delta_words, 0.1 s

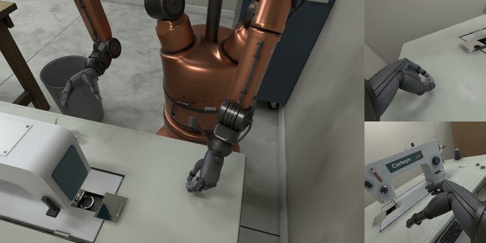R -289 515 530, 29 33 -90, -95 0 -30, 81, tips 13 -10 103, 18 89 104, 3 90 105, -11 90 102. L 35 596 305, -50 86 0, 0 0 100, 8, tips 13 -25 104, 13 -54 105, 5 -37 56, -8 -35 50. Camera 626, 2 75 66, 100 -2 0

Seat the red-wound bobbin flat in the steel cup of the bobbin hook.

R right 0 L left 33 up 18 near 6 cw 3 close 8t500497500i501503500m500500501r500500501
